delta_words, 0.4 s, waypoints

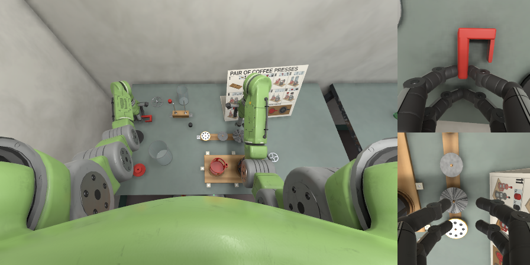R 207 688 375, 0 100 0, -1 0 100, 33, tips 18 -25 146, 18 25 146, -18 25 147, -18 -25 147. L -362 831 472, 0 100 0, 9 0 -100, 7, tips 19 10 146, 18 -13 146, -18 -5 145, -18 4 145. Base. Head 0 66. Camera 850, 0 91 40, 100 0 0

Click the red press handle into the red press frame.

R near 1 open 1t500500500i500500500m500500500r500500500 L up 19 ccw 1 close 7t500475485i500537476m500534476r500467477 B500500500 E500500
